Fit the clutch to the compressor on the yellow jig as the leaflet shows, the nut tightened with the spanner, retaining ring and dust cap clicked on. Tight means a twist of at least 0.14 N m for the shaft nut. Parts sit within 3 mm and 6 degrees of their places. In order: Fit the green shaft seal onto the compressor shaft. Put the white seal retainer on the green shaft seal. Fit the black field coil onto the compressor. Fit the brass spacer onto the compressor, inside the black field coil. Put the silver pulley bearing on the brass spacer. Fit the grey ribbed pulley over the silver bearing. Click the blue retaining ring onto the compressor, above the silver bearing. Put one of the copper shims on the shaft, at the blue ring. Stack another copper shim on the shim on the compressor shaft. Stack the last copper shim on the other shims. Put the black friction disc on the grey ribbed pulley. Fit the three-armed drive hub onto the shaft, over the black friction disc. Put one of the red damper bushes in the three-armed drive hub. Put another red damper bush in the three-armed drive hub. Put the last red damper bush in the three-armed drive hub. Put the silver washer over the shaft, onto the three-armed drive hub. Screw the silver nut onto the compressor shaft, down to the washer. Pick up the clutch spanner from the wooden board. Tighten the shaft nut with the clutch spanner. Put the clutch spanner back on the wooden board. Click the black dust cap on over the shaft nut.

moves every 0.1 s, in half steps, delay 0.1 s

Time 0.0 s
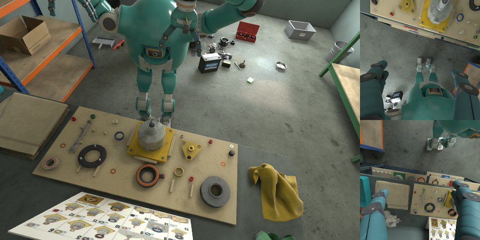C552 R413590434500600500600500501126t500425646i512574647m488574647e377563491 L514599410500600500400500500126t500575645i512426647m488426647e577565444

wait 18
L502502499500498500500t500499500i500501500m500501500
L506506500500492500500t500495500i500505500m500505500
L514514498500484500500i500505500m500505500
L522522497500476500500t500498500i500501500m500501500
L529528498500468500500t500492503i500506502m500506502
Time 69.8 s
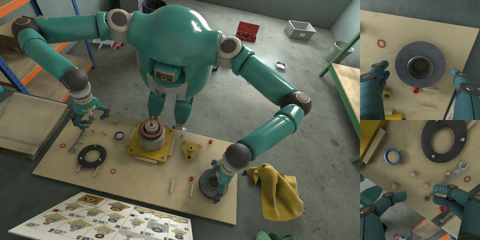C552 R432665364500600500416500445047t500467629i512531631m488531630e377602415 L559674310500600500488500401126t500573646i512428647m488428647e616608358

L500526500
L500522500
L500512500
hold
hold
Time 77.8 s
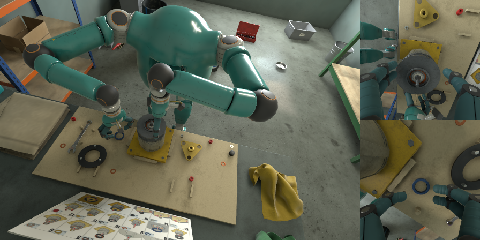C552 R457674359500600500416500445047t500467629i512531631m488531630e391612394 L502643353500600500488500401089t500556646i512451647m488449647e576593342

L558512484t500493500i500512491m500512494
L558514484t500492500i500513485m500512489
L559514486t500491497i500511488m500512486
L559514486t500491494i500511493m500511490
L558516484t500491490i500510498m500510495e559500522
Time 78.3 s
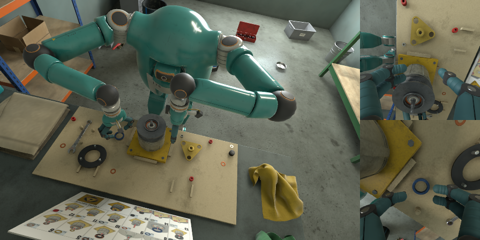C552 R457674359500600500416500445047t500467629i512531631m488531630e391612394 L518647349500600500488500401056t500543643i512471631m488469632e593596345

L558518484t500488486i500506499m500509498e558500524
L556520485t500489490i500505500m500506499e558502526
L556522485t500492494m500504499
L556522485t500494499
L556522485t500495500
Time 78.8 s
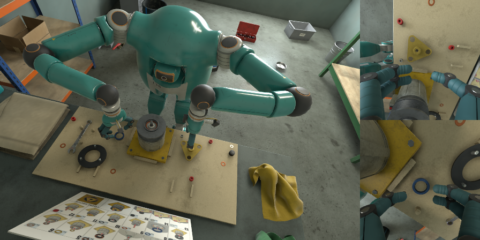C552 R457674359500600500416500445047t500467629i512531631m488531630e391612394 L533653345500600500488500401033t500528629i512479631m488478630e608596353

L554524486t500494500m500501500
L555524488
L554526486
L552526486
L552528486
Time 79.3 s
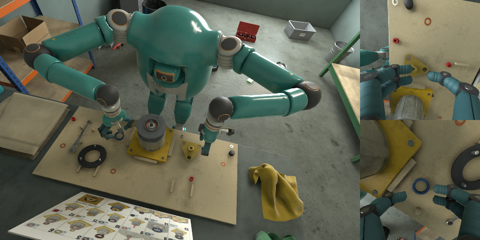C552 R457674359500600500416500445047t500467629i512531631m488531630e391612394 L548659341500600500488500401026t500522629i512479631m488479630e620597361

L552528486
L552530486
L552530486
L552530486
L548530487
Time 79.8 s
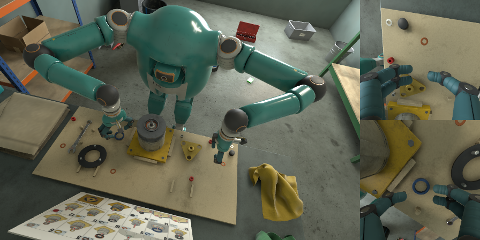C552 R457674359500600500416500445047t500467629i512531631m488531630e391612394 L562667337500600500488500401026t500522629i512479631m488479630e628597370

L545528489
L539526490
L533520492
L525516494
L515512495
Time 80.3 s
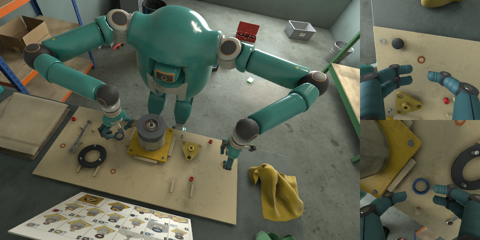C552 R457674359500600500416500445047t500467629i512531631m488531630e391612394 L572674334500600500488500401026t500522629i512479631m488479630e632596375

L510510497
hold
L502502499
L500500500
hold
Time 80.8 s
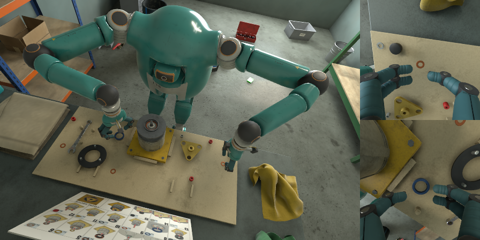C552 R457674359500600500416500445047t500467629i512531631m488531630e391612394 L573675334500600500488500401026t500522629i512479631m488479630e632597375

R500502500
R498518499
R496534499
R496538499
R499530498
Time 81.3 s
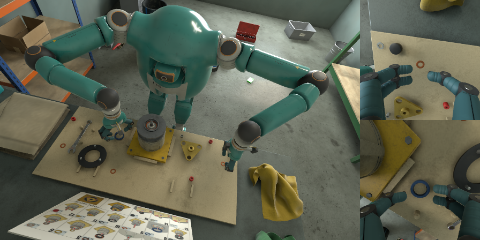C552 R456679358500600500416500445047t500467629i512531631m488531630e391615395 L573675334500600500488500401026t500522629i512479631m488479630e632597375

R500518500
R500506500
hold
Rt500503500i500496500m500496500
Rt500504500i500495500m500495500
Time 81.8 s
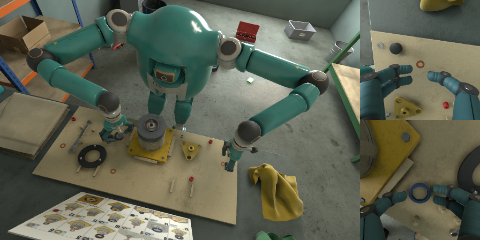C552 R457682358500600500416500445045t500468629i512530631m488530630e391616395 L573675334500600500488500401026t500522629i512479631m488479630e632597375

Rt500505500i500495500m500495500
Rt500505500i500495500m500495500
Rt500504500i500495500m500495500
Rt500498500i500495500m500495500
Rt500499499i500499499m500499499
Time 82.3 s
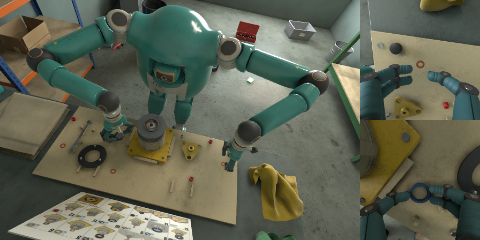C552 R456681358500600500416500445035t500472630i512524631m488524631e391616395 L573675334500600500488500401026t500522629i512479631m488479630e632597375

Rt500502499i500499499m500499499
Rt500504499
Rt500505499i500497499m500498500
hold
Rm500497499
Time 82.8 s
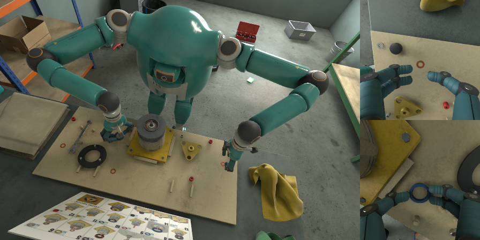C552 R457681358500600500416500445034t500473629i512524631m488524631e391616395 L573675334500600500488500401026t500522629i512479631m488479630e632597375

hold
hold
R500492500
R500478500
R500452500
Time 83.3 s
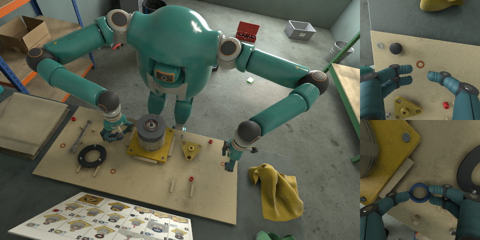C552 R457679358500600500416500445034t500473629i512524631m488524631e391615395 L573675334500600500488500401026t500522629i512479631m488479630e632597375

R502432499t500505499i500495499m500496499
R514414498
R527404498t500506498i500494498m500495499
R541400496
R551406495
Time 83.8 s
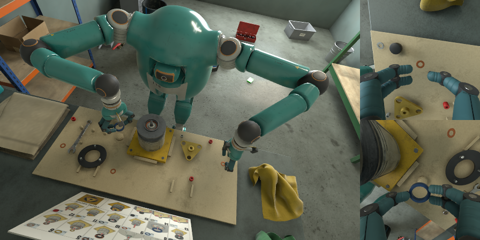C552 R462656358500600500416500445034t500473630i512523631m488524631e394604390 L573675334500600500488500401026t500522629i512479631m488479630e632597375

R565416493e553452455
R577426491500502500500
R588442492
R591456491
R583480491
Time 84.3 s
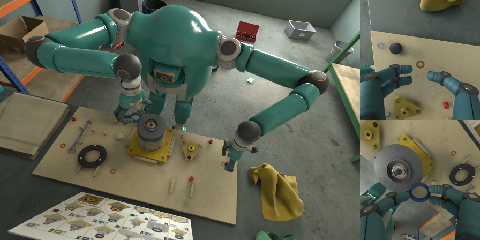C552 R483638356500600500416500446034t500473630i512523631m488524631e412594377 L573675334500600500488500401026t500522629i512479631m488479630e632597375

R569500494
R543524495
R520540498
R506544500
R500536500
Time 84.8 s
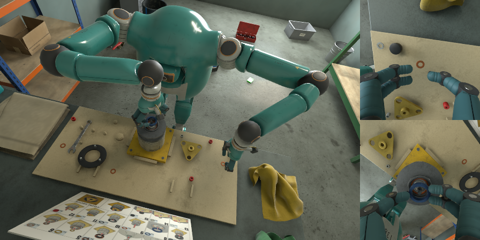C552 R493645355500600500416500446034t500473630i512523631m488524631e421597373 L573675334500600500488500401026t500522629i512479631m488479630e632597375

R500520500
hold
hold
hold
R499500502
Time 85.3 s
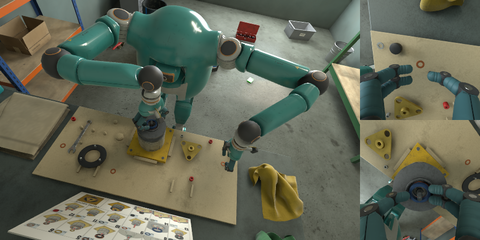C552 R493647355500600500416500446034t500473630i512523631m488524631e421599373 L573675334500600500488500401026t500522629i512479631m488479630e632597375

R499502502
R498504501
R498508501
R500508500
R500508500
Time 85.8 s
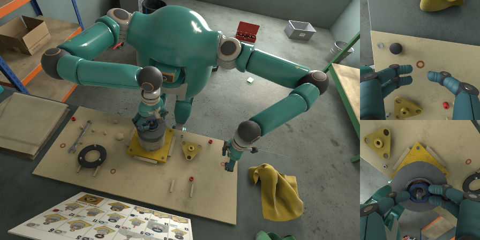C552 R493649355500600500416500446034t500473630i512523631m488524631e420600373 L573675334500600500488500401026t500522629i512479631m488479630e632597375

hold
hold
Rt500503499i500497499m500497499
R500500500t500501500i500499500m500499500
R500496500t500498500i500502500m500502500
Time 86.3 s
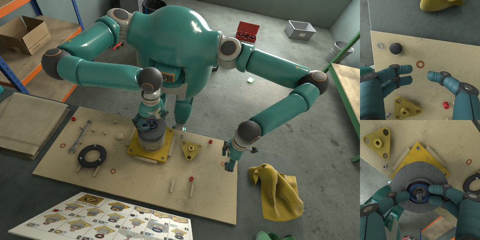C552 R493649355500600500416500446034t500472630i512523631m488524631e420600373 L573675334500600500488500401026t500522629i512479631m488479630e632597375

R501492502t500503499i500499499m500499499
R500490500t500506498i500496499m500496499
R500494500t500508497i500494498m500494498
Rt500503500i500497500m500497500
R500502500t500502501i500497501m500496501
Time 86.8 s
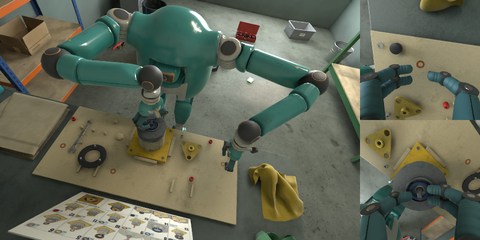C552 R493647355500600500416500446024t500479628i512519630m488520630e420599373 L573675334500600500488500401026t500522629i512479631m488479630e632597375

R500504500t500502501i500498501
Rt500503500
R500502500t500501499i500498499m500498499
Rt500503498i500496498m500496498
Rt500500501i500499500m500499500
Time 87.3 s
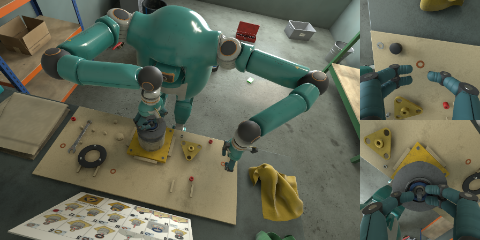C552 R493648355500600500416500446018t500481628i512516630m488516630e420599373 L573675334500600500488500401026t500522629i512479631m488479630e632597375

Rt500502500i500498500m500498500
Rt500500501i500502501m500502501
R500506500
R500512500
R500514500
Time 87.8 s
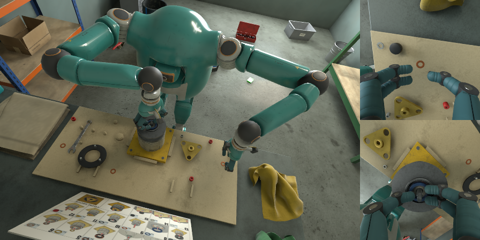C552 R493649355500600500416500446017t500482629i512517630m488516630e420600373 L573675334500600500488500401026t500522629i512479631m488479630e632597375

R500516500
R500518500t500500501m500501501
R500520500
R500520500i500500502
Rt500500502m500501502
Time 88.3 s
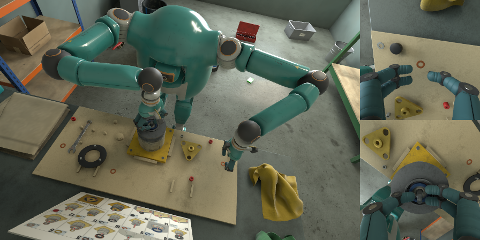C552 R493649355500600499416500446017t500482628i512517629m488517629e420600373 L573675334500600500488500401026t500522629i512479631m488479630e632597375

R500520500
R500522500t500499503m500501503
Ri500501503
hold
Rt500499503m500502503
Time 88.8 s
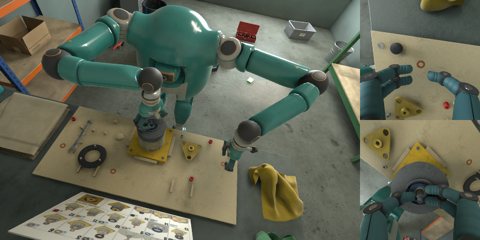C552 R493649355500600499416500446017t500482628i512517630m488517629e420600373 L573675334500600500488500401026t500522629i512479631m488479630e632597375

Ri500501503
Rt500499504m500502504
hold
R500520500t500495504i500504504m500505504 L499502498
R500504500t500494503i500505503m500506503 L501516498
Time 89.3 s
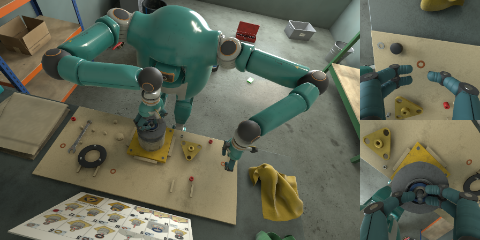C552 R493649355500600499416500446017t500483629i512517630m488517630e420600373 L573675334500600500488500401026t500522629i512479631m488479630e632597375

R500484500t500493503 L501530498e499504496
R497466497i500505503m500506503 L501534498
R492454494t500497500i500503500m500502500 L500532500
R474464485t500501498i500500498m500499498 L501532504
R455478470 L500526500
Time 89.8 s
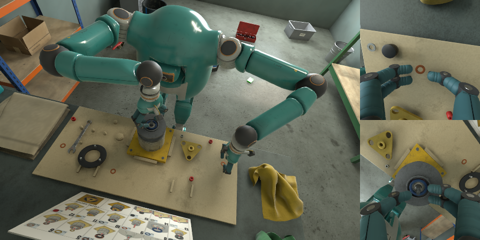C552 R491641354500600500416500446029t500476631i512522632m488522632e419596374 L573683334500600500488500401026t500522629i512479631m488479630e632599374

R434500455i500499498 L499516498
R419518447t500501499 L500506500
R414532445
R417540446
R417544446
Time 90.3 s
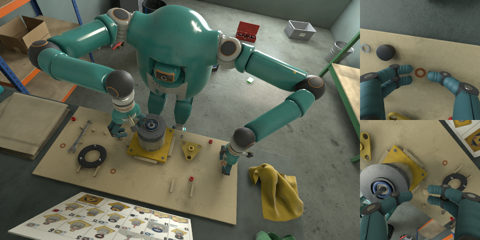C552 R470646340500600500416501446026t500478630i512521630m488521631e407599380 L573685334500600500488500401026t500522629i512479631m488479630e631600373

R417546446
R419550447
R422552449
R429550453498498501500
R438544460
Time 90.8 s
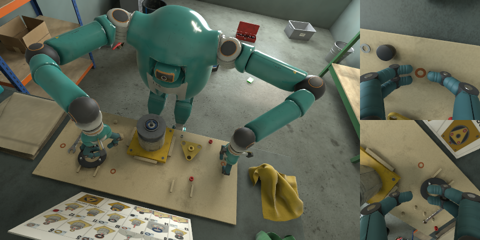C552 R449659327500600501416501446026t500478630i512521630m488521631e401606384 L573685334500600500488500401026t500522629i512479631m488479630e631600373

R456534472498500501500
R474524483
R489512491
hold
hold
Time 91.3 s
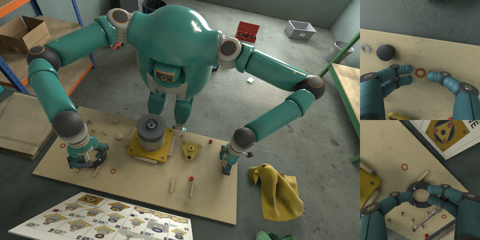C552 R442664322500600500416500446026t500478630i512521630m488521631e400608385 L573685334500600500488500401026t500522629i512479631m488479630e631600373

hold
L500502500
L500504500
L500504500
L500506500t500501500
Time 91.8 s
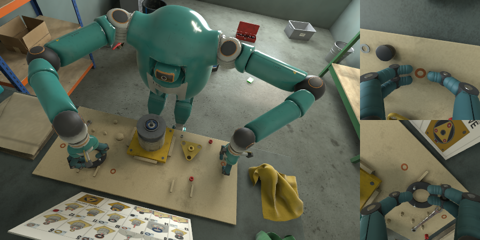C552 R442664322500600500416500446026t500478630i512521630m488521631e400608385 L573686334500600500488500401026t500522629i512479631m488479630e631601373

Lt500499499i500502499m500502499
L500504500t500497499i500504499m500503499
Lm500504499
Li500502500m500502500
Li500500501
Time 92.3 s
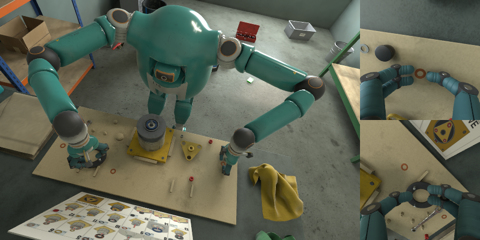C552 R442665322500600500416500446026t500478630i512521630m488521631e400608385 L573686334500600500488500401020t500519628i512482629m488482629e631601373

Li500499501m500499501
Lt500501501i500498501m500498501
hold
Lt500502501
L500504500i500498501m500498501
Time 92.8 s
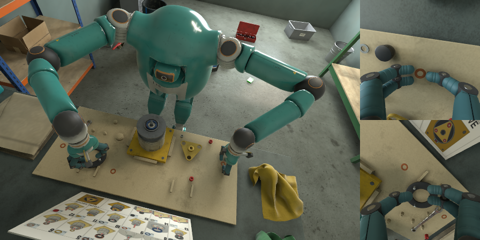C552 R442664323500600500416500446026t500478630i512521630m488521631e400608385 L573686334500600500488500401021t500519628i512482630m488481629e631601373

hold
hold
Li500498501
hold
Lt500502501
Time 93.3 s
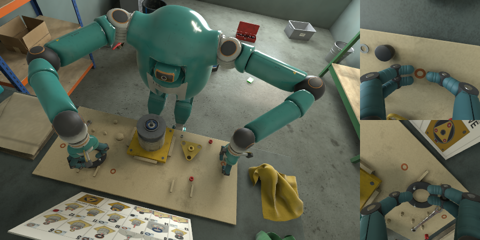C552 R442664323500600500416500446026t500478630i512521630m488521631e400608385 L573686334500600500488500401022t500520628i512481630m488481629e631601373

hold
Lt500499500i500502500m500502500
Lt500496500i500504500m500504500
Lt500494498i500506499m500505499
Lm500504499
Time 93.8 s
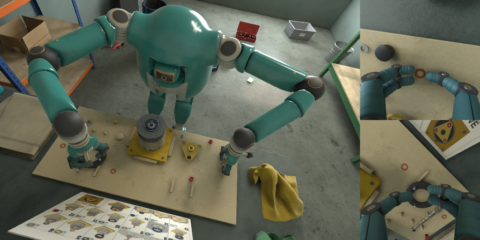C552 R442664323500600500416500446026t500478630i512521630m488521631e400608385 L573686334500600500488500401016t500517628i512485629m488484629e631601373

L500502500t500496499i500504499m500504499
hold
L500502500t500496499i500504499
Lm500505499
Lt500495498i500505499
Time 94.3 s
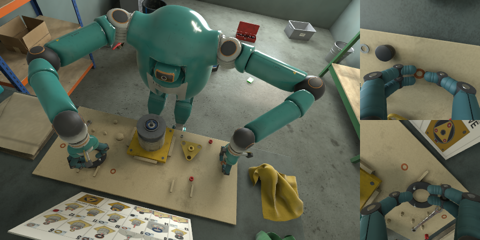C552 R442664323500600500416500446026t500478630i512521630m488521631e400608385 L573686334500600500488500401014t500516628i512486629m488485629e631601373

L500498500
L500488500
L496474501
L490460501
L471452507
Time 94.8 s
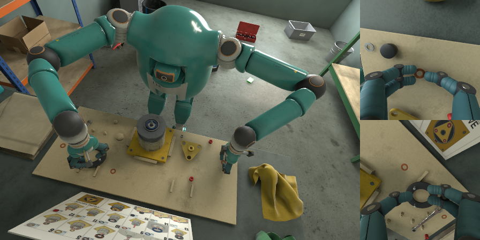C552 R442664322500600500416500446026t500478630i512521630m488521631e400608385 L572681334500600500488500401014t500516629i512486630m488485630e632599374

L446448514
R500502500 L426446518
L418444521
L414444520
L413444522
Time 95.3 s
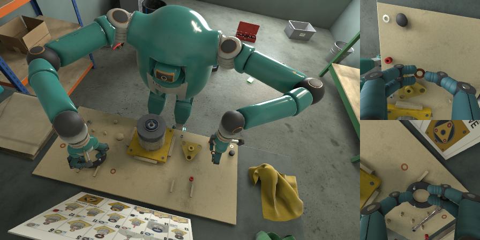C552 R442665323500600500416500446026t500478630i512521630m488521631e400608385 L554666339500600500488500401014t500516629i512486630m488485630e624599365

L409446524e434496443
L407450524e428492442
L404452523e422494444
L406454522e413492449
L404456523
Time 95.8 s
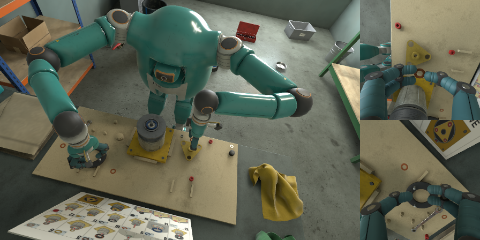C552 R442664322500600500416500446026t500478630i512521630m488521631e400608385 L529652346500600500488500401013t500516629i512486630m488485630e604597350

L403462525
L401464526
L401468524
L407474524
L415478522
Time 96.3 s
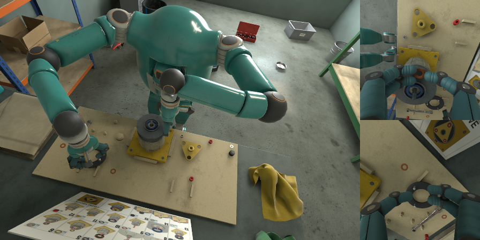C552 R442665323500600500416500446026t500478630i512521630m488521631e400608385 L503643353501600500488500401013t500516629i512486630m488485630e576594342

L436484515
L457492511
L477498507
hold
hold
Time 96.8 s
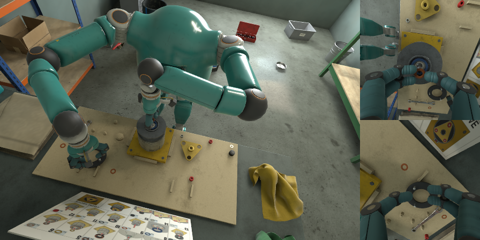C552 R442665323500600500416500446026t500478630i512521630m488521631e400608385 L492641356500600500488500401013t500516629i512486630m488485630e565593341

hold
hold
L498500499
L498502499
L500508500
